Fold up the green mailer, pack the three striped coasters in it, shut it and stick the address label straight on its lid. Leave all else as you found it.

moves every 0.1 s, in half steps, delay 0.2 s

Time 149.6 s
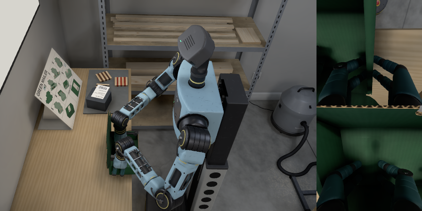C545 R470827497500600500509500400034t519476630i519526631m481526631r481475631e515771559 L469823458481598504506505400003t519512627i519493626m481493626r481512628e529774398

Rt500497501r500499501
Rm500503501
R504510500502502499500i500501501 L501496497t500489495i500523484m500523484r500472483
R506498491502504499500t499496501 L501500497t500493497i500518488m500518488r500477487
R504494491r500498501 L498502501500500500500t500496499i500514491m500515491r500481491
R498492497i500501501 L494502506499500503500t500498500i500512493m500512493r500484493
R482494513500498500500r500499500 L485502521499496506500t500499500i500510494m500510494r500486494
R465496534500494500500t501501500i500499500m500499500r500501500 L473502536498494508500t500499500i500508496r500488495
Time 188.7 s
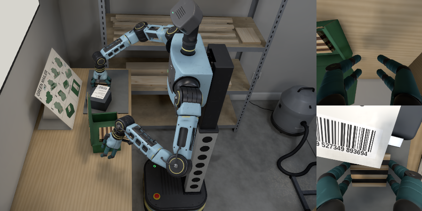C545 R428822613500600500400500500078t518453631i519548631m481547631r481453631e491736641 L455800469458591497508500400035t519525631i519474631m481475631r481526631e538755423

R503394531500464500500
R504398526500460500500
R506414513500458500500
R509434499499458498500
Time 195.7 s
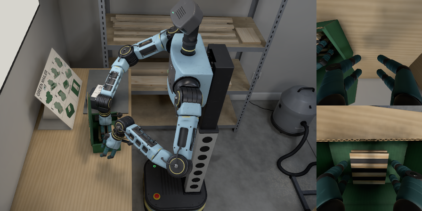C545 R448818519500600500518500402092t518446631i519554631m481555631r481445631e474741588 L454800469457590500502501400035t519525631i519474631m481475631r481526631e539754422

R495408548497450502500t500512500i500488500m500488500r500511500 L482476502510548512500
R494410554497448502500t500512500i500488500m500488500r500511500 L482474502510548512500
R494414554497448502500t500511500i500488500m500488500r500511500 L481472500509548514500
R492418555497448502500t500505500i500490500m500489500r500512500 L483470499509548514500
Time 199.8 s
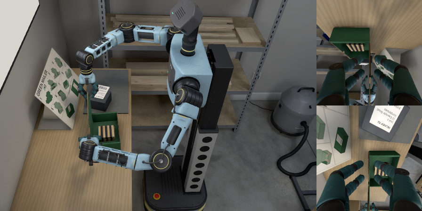C545 R423782549503599486598500518023t519480631i519519630m481519630r481481631e471722615 L436792478487565574402500482019t519517630i519482630m481483630r481518630e520754428

L502506511
Rt500506500i500495500m500495500r500505500 Lt500495500i500504500m500504500r500495500
hold
Rt500506500i500495500m500495500r500505500 Lt500495500i500505500m500505500r500495500
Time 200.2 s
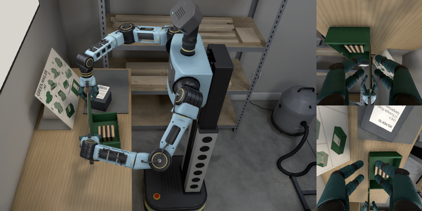C545 R423786548503599486598500518023t519480631i519520631m481520631r481480631e471724614 L435796482486565574402500482024t519520631i519480631m481480631r481520631e519756430

Rt500506500i500495500m500495500r500505500 Lt500495500i500504500m500504500r500495500
Rt500506500i500495500m500495500r500505500 Lt500495500i500504500m500504500r500495500
Rt500506500i500495500m500495500r500505500 Lt500495500i500504500m500504500r500495500
Rt500506500i500495500m500495500r500505500 Lt500495500i500504500m500504500r500495500
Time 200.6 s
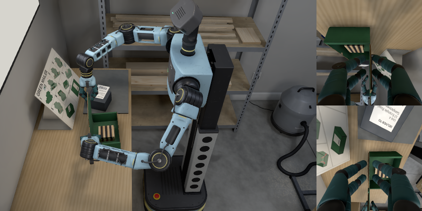C545 R423786548503599486598500518009t519488632i519514631m481514631r481486631e471724614 L435796482486565574402500482011t519513631i519486631m481486631r481514631e519756430

Ri500495500m500495500r500505500 Lt500495500i500504500m500504500r500495500
Rt500501499i500495500m500495500r500505500 Lt500495500i500504500m500504500r500495500
Rt500503499i500498500m500499500r500503500 Lt500499500i500504500m500504500r500495500
Rt500509496i500491496m500491496r500508496 Lt500498499i500501499m500501499r500498499
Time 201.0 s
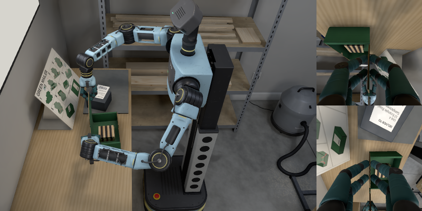C545 R423785548503599486598500518000t519493632i519510632m481509631r481492631e471724614 L435796482486565574402500482001t519507631i519490631m481490631r481508631e519756430

Rt500514493i500483491m500484491r500515491 Lt500493497i500509496m500509496r500490495
Rt500517491i500477487m500478487r500521488 Lt500487493i500517491m500517491r500482490
Rr500519489 Lt500485492i500522488m500522488r500478487
Ri500478487 Lr500479488
Rt500515492 Lt500487493
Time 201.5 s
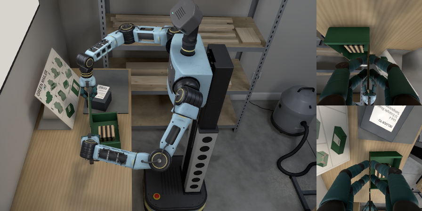C545 R423786548503599486598500518000t519495631i519508631m481508631r481494630e471724614 L435796482486565574402500482000t519505631i519491631m481492631r481506631e519756430

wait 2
R502498503500502500500 L503498501500498500500
R507498503500514500500 L506498501500484500500
R511498503500530500500 L511498503499470498500
R514498503500542500500 L517498504499460498500
R515498502500546500500 L520498506500454500500
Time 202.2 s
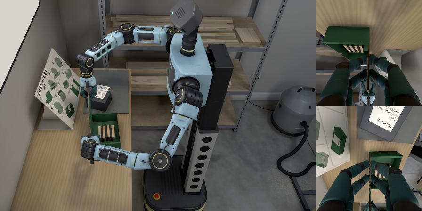C545 R423786548502599486599500515000t519495631i519508631m481507631r481494630e471724614 L435796482484565574402500478000t519505630i519492630m481492630r481506631e520756430

R517498501500546500500 L520498506499454503500
R517498501499544503500 L520500509499454503500
R519500500499544503500 L518500510500456504500
R519500500498544504500 L519500512500456504500
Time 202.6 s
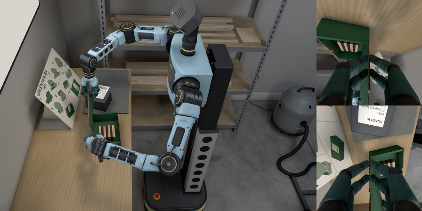C545 R425786549499599486600500491000t519495631i519508631m481508631r481494630e472724617 L437796483467566567410499456000t519506631i519492630m481492630r481505631e529756426

R519500500498544504500 L519500512500458504500
R518500498498544504500 L520500513500458504500i500519490r500480489
R517500497498544504500 L518500514502458503500
R517500497498544504500 L517500515503458505500
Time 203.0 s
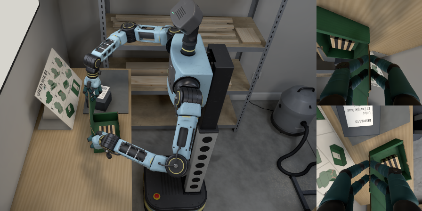C545 R427786548493599486595502468000t519495631i519508631m481508631r481494630e473725619 L440796484450565557423497436000t519506631i519493630m481492630r481505631e537754422

R516500495496544505500 L513500518503458505500
R516500495496542505500 L513500518503456505500
R517500494496542505500e501500502 L512502516503456505500
R517500494495542503500e501498502 L512502516502456506500
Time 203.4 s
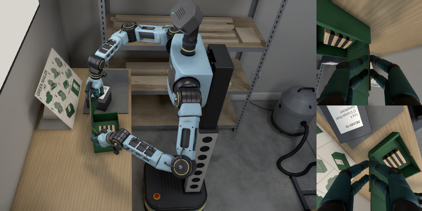C545 R430786548488599488585503447000t519495631i519508631m481507631r481494630e474725621 L442796485437563545439496421000t519506631i519493630m481492630r481506631e543756423

R519500493496542505500 L511502517502456506500
R518502491494542506500 L511502517503456508500
R518504491493542507500 L511504517504454510500
R520504490493542507500 L511504517504454510500
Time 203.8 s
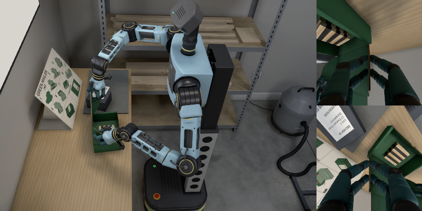C545 R432786547483598489570504429000t519495631i519508631m481507631r481494630e474725622 L443796488427561530459496409000t519506631i519493630m481492630r481506631e550765432

R520504490493544507500 L511504517504456510500
R520502490494544509500 L511504517504456510500
R521504489490544511500 L512506519503454512500
R524506490490544514500 L513508520505452516500
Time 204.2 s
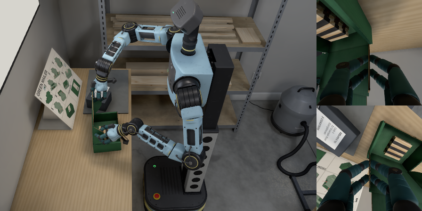C545 R434787546477597491552504415000t519495631i519508631m481507630r481494630e475726622 L444797490419557513481496402000t519506631i519493630m481492630r481506631e557773447

R525508491489546516500 L514510522505452518500
R525508491487546517500 L514510522506454520500
R525510491487538520500 L513512518505462523500
R525512494488528522500 L514512515503470524500
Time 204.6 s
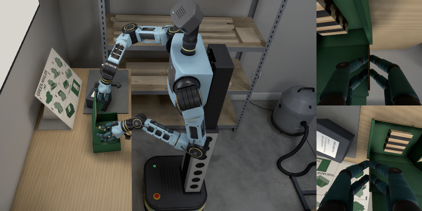C545 R437788544468595493529502404000t519495631i519508631m481507631r481494630e475728622 L446798492413549493507498400000t519506631i519493630m481492630r481505631e564778467

R527514497489520524500 L515514512502478525500
R528516499490516525500 L515514509501484528500
R527518502491510527500 L516518507499490529500
R527522502493506530500e512520511 L516520507498496530500
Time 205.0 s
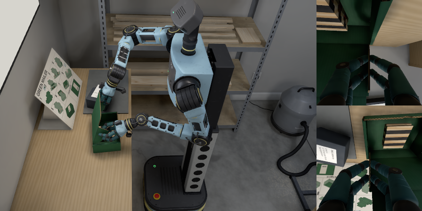C545 R441789544457590493514498401000t519495631i519508631m481507631r481494630e476732622 L448799493410538479523501403000t519506631i519493630m481492631r481505631e570776483

R527524505494500532500e512518511 L518522505495500529500
R527524505494498532500 L517522504493504530500
R524524504498494530500 L514520500493506530500
R522522505499492529500 L512518500490510530500
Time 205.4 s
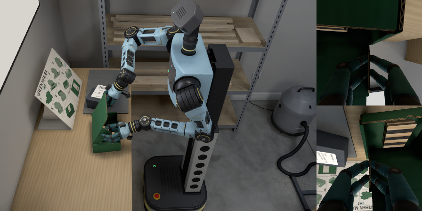C545 R444792544443582491511497401000t519495631i519508631m481507631r481494630e478735624 L450802494406524476525503403000t519506631i519493630m481492630r481505631e574774488

R520522506501492528500 L511518498488510526500
R519522504502490525500 L510516496489510524500
R514516503500492519500 L508512497492508517500
hold
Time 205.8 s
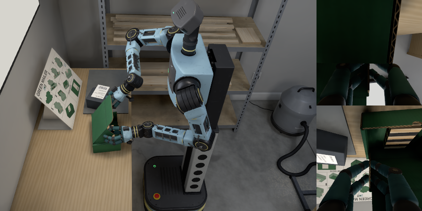C545 R447796545431572488516498401000t519495631i519508631m481507630r481494630e481738626 L452804494402508479521501402000t519506631i519492630m481492630r481506631e572776477

R504504500500498504500
R503500498
hold
hold
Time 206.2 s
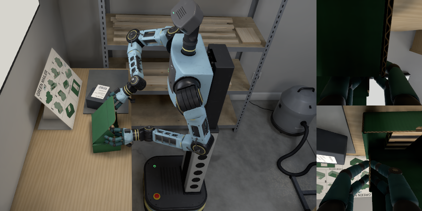C545 R448797546427567486518499402000t519495631i519508631m481507630r481494630e482740627 L452806494402502482518500402000t519506631i519492630m481492630r481506631e570777471

Rt500511495i500482491m500484492r500514493 Lt500483491i500524486m500526484r500475484
Rt500504499i500494498m500495498r500505498 Lt500474483i500535473m500537470r500464470
Rt500499500i500501500m500501500r500499500 Lt500471479i500540466m500541463r500460463
Rt500497500i500503500m500503500r500497500 Lt500471479r500460462
Rt500495500i500505500m500505500r500496500
Rt500490499i500509500m500509500r500491500
Rt500490499i500506500m500506500r500491500
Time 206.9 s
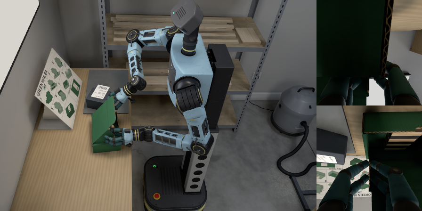C545 R449797545427567486518500402001t519492632i519510631m481509631r481491631e482740626 L452806494402502482518500402000t519505630i519493630m481493630r481505630e569777471

Rt500492498r500495500
Rt500499500r500499500
hold
R503498501t500503501
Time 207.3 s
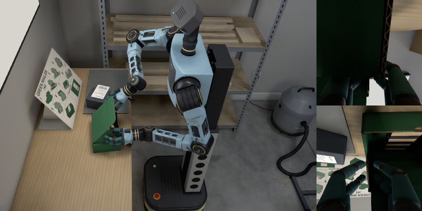C545 R449797545427567486519500402019t519481631i519517631m481516631r481483631e482740626 L452806494402502482518500402000t519505630i519493630m481493630r481505630e569777471

R511490503
R522480505501500502500
R533470508503498501500
R535466511
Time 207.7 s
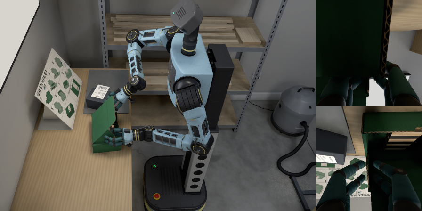C545 R449797545427567486518500402017t519483631i519517631m481516631r481483631e482740626 L452805494402502482518500402000t519505630i519493630m481493630r481505630e569777471

R526474519
R514484529
R502494544
R495496555503498501500t500494500i500506500m500506501r500494501
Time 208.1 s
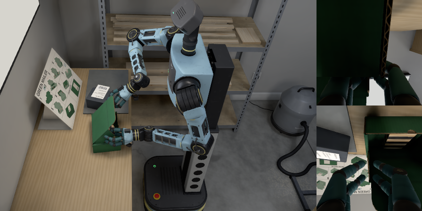C545 R454792547427567486519501402017t519484631i519517631m481516631r481483631e482739628 L452805494402502482518500402000t519505630i519493630m481493630r481505630e569777471

R490482559507486496500t500484500i500516500m500516501r500484501
R489464557514474491500m500515500r500485500e537430574
R488450548520462487500
R488444538522458486500
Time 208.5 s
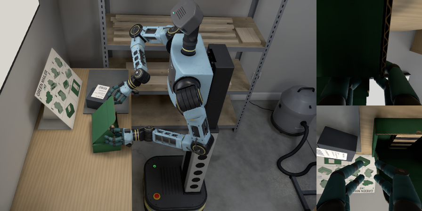C545 R453791554428568486521502402029t519477631i519523632m481522631r481478632e486736636 L452805494402502482518500402000t519505630i519493630m481493630r481505630e569777471

R489446524523456483500
R488448510523456483500
R484450493523456483500
R482450478523456483500
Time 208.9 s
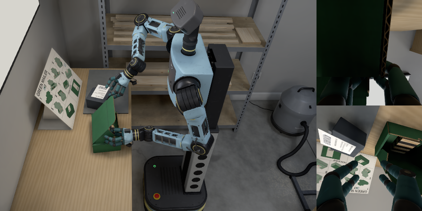C545 R451784561437575479541510410048t519468631i519532631m481532631r481468631e492723646 L452805494402502482518500402000t519505630i519493630m481493630r481505630e569777470

R481452462523454483500
R482454450523454483500
R484458441523454483500
R486462436524456485500
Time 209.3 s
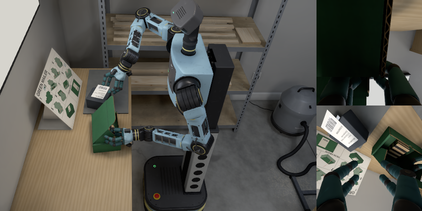C545 R448777559450583475563515424049t519468631i519533631m481532631r481468631e491716646 L452805494402502482518500402000t519505630i519493630m481493630r481505630e569777471

R489472434524456485500
R493478433523454483500 Lt500472480i500540465m500541462r500460463
R497488436523454483500e451476427
R500492436523454483500e454476420
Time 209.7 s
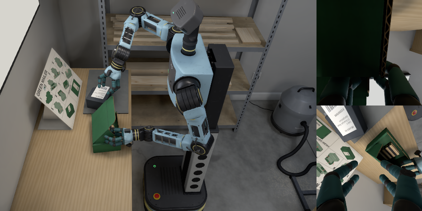C545 R446771550463590476580518443049t519468631i519533631m481532631r481468631e482710637 L452805494402502482518500402000t519505630i519493630m481493630r481505630e569777471

R501496438523456483500
R503500437521456484500
R503500437521456484500
R504504436521456484500
